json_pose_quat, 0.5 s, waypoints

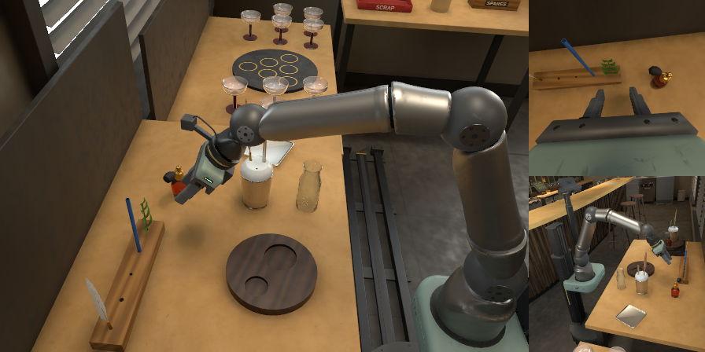R 688 -80 1012, 60 -2 -80, -2 -100 1, 46. Base. Camera 504 571 1653, 2 -74 -67, -100 -7 4
{"arm": {"position": [0.688, -0.080, 1.012], "rotation": [0.006, 0.948, -0.009, 0.318], "gripper": 0.046}, "base": [0.000, 0.000, 0.000]}

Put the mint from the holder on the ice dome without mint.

{"arm": {"position": [0.732, -0.068, 0.991], "rotation": [-0.010, 0.950, 0.032, 0.312]}}
